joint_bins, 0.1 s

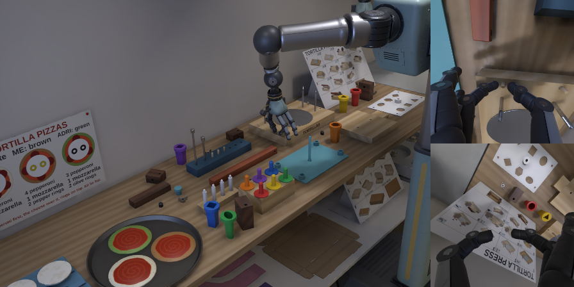R joints 137 56 -132 112 -80 22 9, 474 -353 321, 0 0 -100, -64 77 0, 28, tips 0 -24 129, 23 102 129, 0 22 131, -23 103 129. L joints 93 56 -125 110 -58 -5 -39, 431 309 61, -4 -5 -100, 100 0 -4, 15, tips 0 19 144, 23 -77 145, 0 -14 147, -23 -78 145. Torso joints 868. Base. Camera -747 1620 949, 68 -56 -47, -66 -75 -8

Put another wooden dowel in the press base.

128 128 128 128 128 128 128 58 128 128 128 128 128 128 128 128 128 128 128 128 130 130 128 128 126 129 127 36 128 129 128 128 124 126 128 126 128 128 124 126 128 128 128 128
